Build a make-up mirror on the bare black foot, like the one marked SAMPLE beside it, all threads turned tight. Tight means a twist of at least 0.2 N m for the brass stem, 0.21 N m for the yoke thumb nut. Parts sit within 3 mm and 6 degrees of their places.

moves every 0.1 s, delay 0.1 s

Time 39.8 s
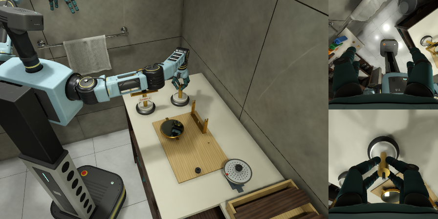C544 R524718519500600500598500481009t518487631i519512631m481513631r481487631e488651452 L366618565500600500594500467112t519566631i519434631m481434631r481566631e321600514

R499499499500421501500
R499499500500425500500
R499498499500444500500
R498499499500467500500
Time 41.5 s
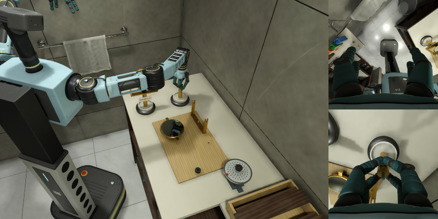C544 R524718519500600499579500561000t518495630i519505631m481505630r481495630e488652452 L367618565500600500594500467112t519566631i519434631m481434631r481566631e322600514

R499498499501562500500m500472481
R498498499501574500500t500520488i500471480m500471480r500528481e500497503
R498498499500579500500t500522486i500468476m500468476r500531477
R498498500500582500500t500524484i500465472m500465473r500534473
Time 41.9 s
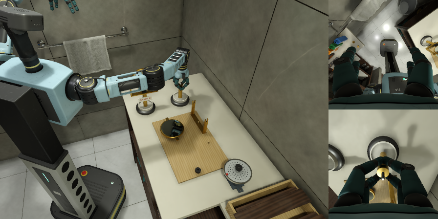C544 R524718519500600500600500491000t519495630i519505630m481505630r481495630e488651452 L367618565500600500594500467112t519566631i519434631m481434631r481566631e322600514

R498498500500582500500t500525483i500464471m500464471r500535472
R498499500500582500500
R498499499500582500500
R498499499500582500500e499496504
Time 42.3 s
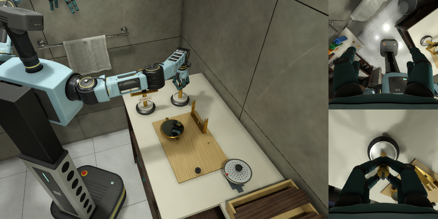C544 R524718519500600500565500424000t519496630i519505630m481505630r481496630e488651452 L367618565500600500594500467112t519566631i519434631m481434631r481566631e321600514

R499498499500583500500
R499498500500583500500
R498498499499582500500
R498498499499582500500
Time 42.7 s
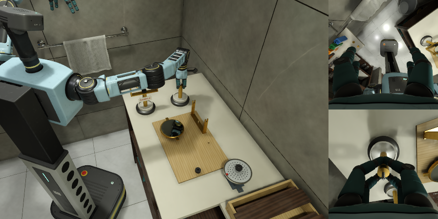C544 R524718519500600500482500402000t519496630i519505630m481505630r481496630e488650452 L366618565500600500594500467112t519566631i519434631m481434631r481566631e322600514

R498499499499582500500
R498499500500582500500
R498498499500582499500
R498498499500582500500
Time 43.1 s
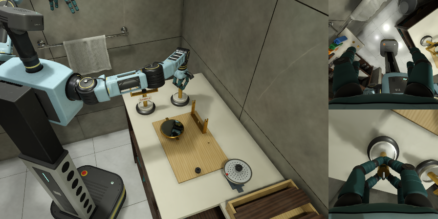C544 R524718519500600500413500451000t519496630i519505630m481505630r481496630e488650452 L367618565500600500594500467112t519566631i519434631m481434631r481566631e322600514

R498498499500583500500e499497505
R499499500500583500500
R499498500500583500500
R498498499500582500500
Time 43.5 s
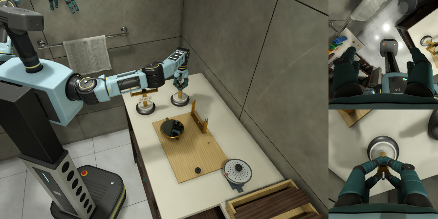C544 R524718519500600500407500537000t519496630i519505630m481505630r481496630e487649453 L367618565500600500594500467112t519566631i519434631m481434631r481566631e322600514

R498498499500582500500
R498499499500582500500
R499499499500578500500e498496505
R498499499500558500500
